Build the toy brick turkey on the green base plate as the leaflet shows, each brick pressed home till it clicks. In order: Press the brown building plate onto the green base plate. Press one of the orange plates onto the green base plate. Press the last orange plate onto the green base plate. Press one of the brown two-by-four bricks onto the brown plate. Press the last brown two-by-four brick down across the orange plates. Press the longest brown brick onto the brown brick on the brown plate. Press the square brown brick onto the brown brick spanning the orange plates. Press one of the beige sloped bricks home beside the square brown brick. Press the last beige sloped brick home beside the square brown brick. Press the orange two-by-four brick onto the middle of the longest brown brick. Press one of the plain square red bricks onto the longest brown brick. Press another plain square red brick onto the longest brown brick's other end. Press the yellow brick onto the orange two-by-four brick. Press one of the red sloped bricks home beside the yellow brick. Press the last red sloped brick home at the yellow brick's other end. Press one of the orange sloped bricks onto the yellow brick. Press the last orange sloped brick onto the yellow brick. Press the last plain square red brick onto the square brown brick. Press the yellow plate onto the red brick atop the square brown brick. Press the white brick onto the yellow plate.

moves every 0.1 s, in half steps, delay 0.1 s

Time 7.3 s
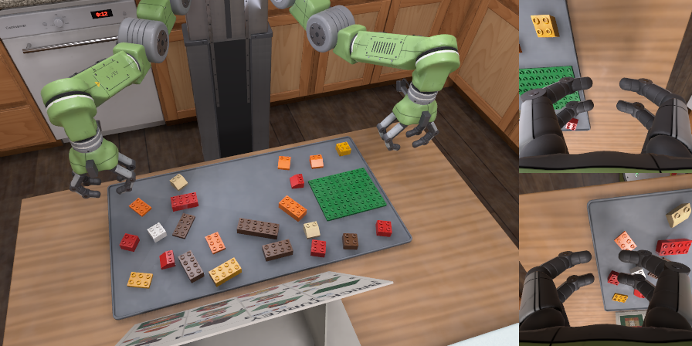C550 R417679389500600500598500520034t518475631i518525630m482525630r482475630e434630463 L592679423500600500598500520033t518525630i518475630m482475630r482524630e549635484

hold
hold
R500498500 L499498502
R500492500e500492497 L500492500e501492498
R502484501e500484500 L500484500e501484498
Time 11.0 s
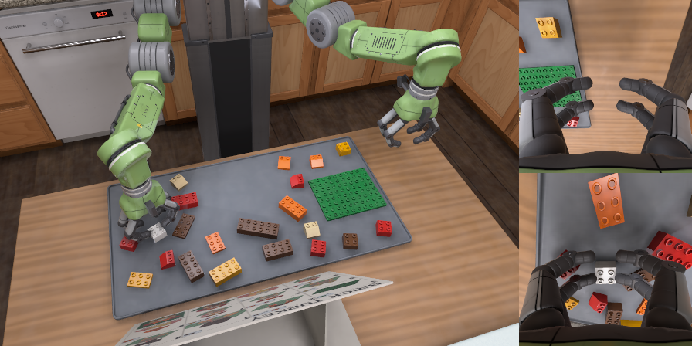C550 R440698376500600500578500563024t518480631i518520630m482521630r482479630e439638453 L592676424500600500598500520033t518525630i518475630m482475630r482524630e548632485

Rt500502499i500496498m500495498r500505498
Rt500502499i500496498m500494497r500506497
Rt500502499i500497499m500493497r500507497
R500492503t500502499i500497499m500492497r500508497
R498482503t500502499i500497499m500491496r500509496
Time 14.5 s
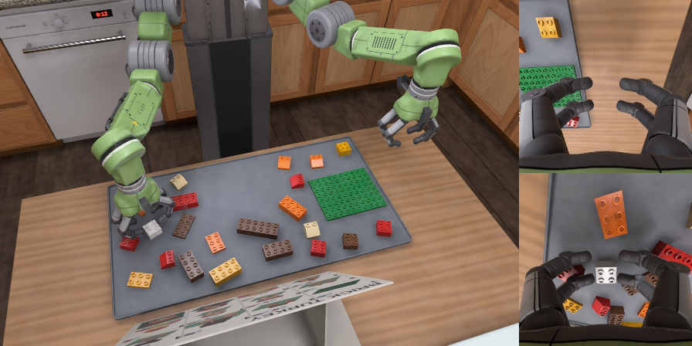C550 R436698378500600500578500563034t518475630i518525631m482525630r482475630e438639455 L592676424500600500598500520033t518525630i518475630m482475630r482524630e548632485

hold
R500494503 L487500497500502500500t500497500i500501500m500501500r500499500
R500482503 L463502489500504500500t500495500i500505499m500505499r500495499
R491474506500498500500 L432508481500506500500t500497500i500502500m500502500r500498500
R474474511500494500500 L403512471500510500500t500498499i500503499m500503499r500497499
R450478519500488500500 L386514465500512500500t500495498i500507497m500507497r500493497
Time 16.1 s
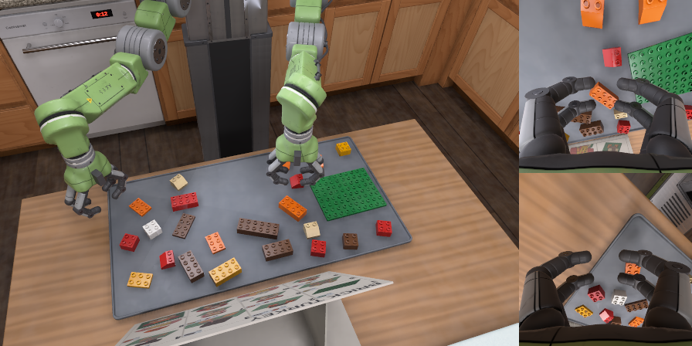C550 R410689388500600500562500578034t518475630i518525631m482525631r482475631e432634462 L520686400501600500600499494027t518522630i518479631m482479631r482521631e532639475

L375514460499514502500
L378514459499512502500
L378514459498512503500
L378514459498514503500
L378512459498514503500
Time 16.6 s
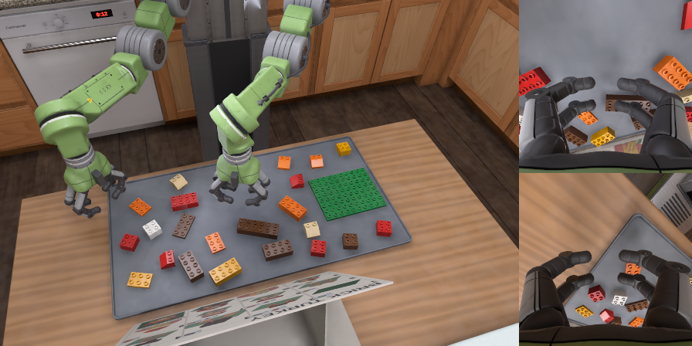C550 R410689388500600500562500578034t518475630i518525631m482525631r482475631e432634462 L488690389501600501598499482027t518522630i518479631m482479631r482521631e519638461

L381510462498512503500
L388510465498512503500e433446446
L408508469498510503500
L434504477498508503500
L461502488
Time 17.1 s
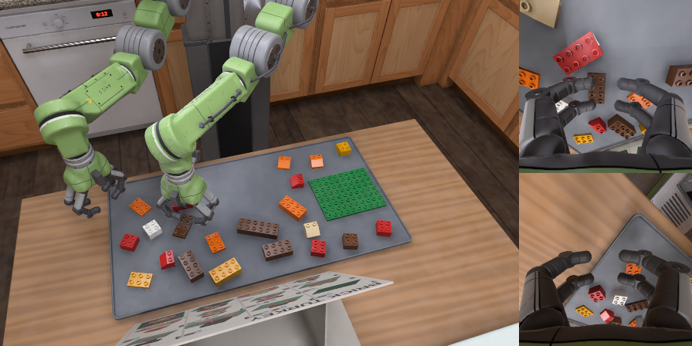C550 R410689388500600500562500578034t518475630i518525631m482525631r482475631e432634462 L460693380501600501596499472027t518522630i518479631m482479631r482521631e502626446

hold
L500498500
hold
hold
hold
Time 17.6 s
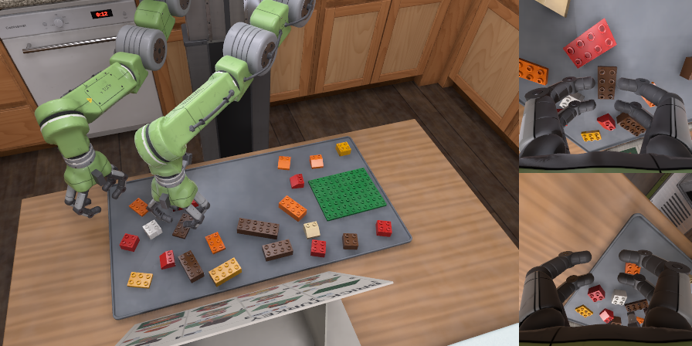C550 R410689388500600500562500578034t518475630i518525631m482525631r482475631e432634462 L457694379500600500596500471027t518522630i518479631m482479631r482521631e498623444

L502498501
L503500500
L506498499
L504498501
hold
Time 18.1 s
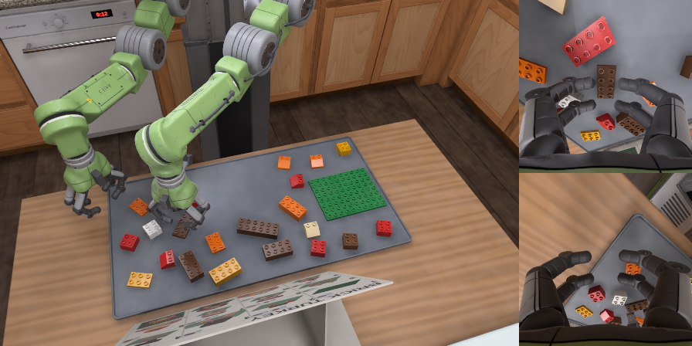C550 R410689388500600500562500578034t518475630i518525631m482525631r482475631e432634462 L457694378500600500596500471027t518522630i518479631m482479631r482521631e498623443

hold
L502518504
L502536504
L503536502
L502518501
hold
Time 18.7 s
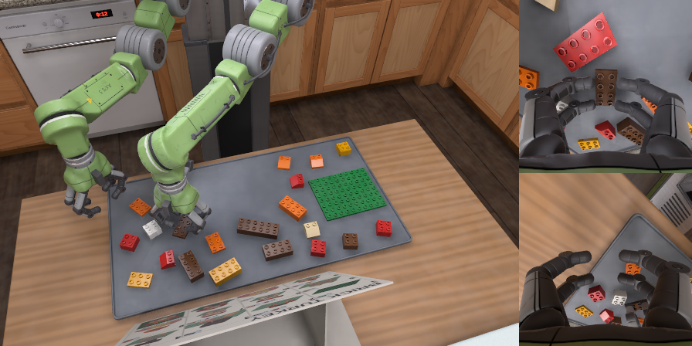C550 R410689388500600500562500578034t518475630i518525631m482525631r482475631e432634462 L457699378500600501596500471027t518522630i518479631m482479631r482521631e498624443

hold
hold
L503498502
hold
L503498502
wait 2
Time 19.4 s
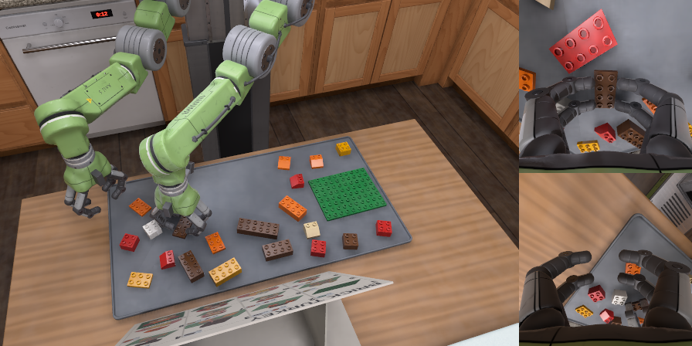C550 R410689388500600500562500578034t518475630i518525631m482525631r482475631e432634462 L457700378500600500596500471027t518522630i518479631m482479631r482521631e498624443

Rt500501500i500499500m500499500r500501500 L504500505t500493500i500505500m500505500r500495500
Rt500504499i500494498m500494498r500506498
Rt500502500i500498500m500498500r500502500 L502502504t500495500i500505500m500505500r500495500
Rt500502500i500496499m500496499r500504499 Lt500500499i500503498m500503498r500497498
Rt500506497i500490496m500491496r500509496 Lt500495496i500510495m500509495r500492495
Rt500499500i500498500m500499500r500501500 Lt500490494i500515491m500514492r500487492
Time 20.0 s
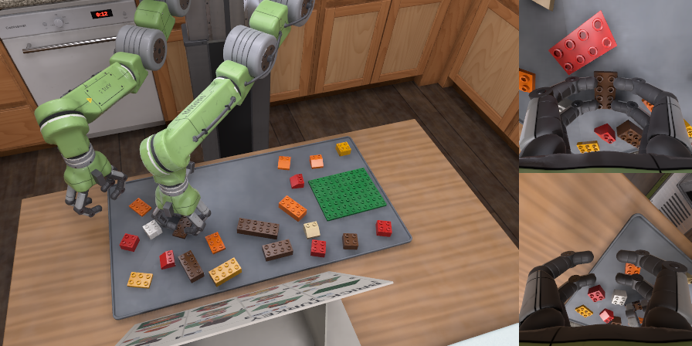C550 R410689388500600500562500578028t518478630i518522630m482522630r482478630e432634462 L458700378500600500596500471020t518518631i518482631m482483631r482516630e498625443

Rt500503499i500494498m500494498r500506498 Lt500490495m500513493
Rt500498502i500505503m500505503r500495503 L503496502i500515491m500514492r500486492
L503490502i500515492
R505498504i500505502 L503482502t500494497i500510495m500509496r500491496
R522502507 L505466504500502500500i500509495m500508496r500492496
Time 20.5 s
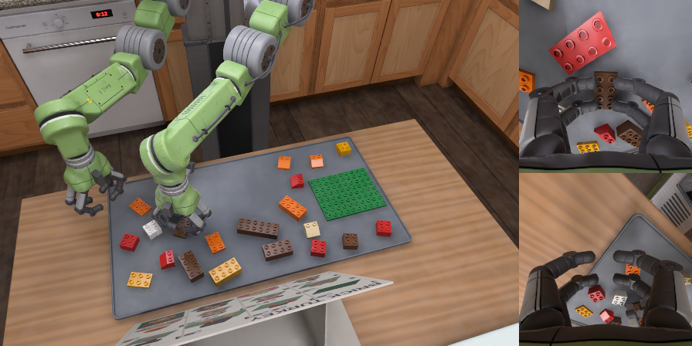C550 R410689388500600500562500578024t518480630i518519630m482519630r482481630e432634462 L458700378500600500596500471019t518517630i518482630m482483630r482516630e498625443

R544508511 L514454505500504500500i500509496m500507497
R568514517 L549458512500514500500
R579516518 L584470519500522500500i500510495m500508496
R571514516 L615486525500530500500t500493496i500511494m500509495r500491495
R550510513 L626494526500534500500i500512494m500510495r500490495
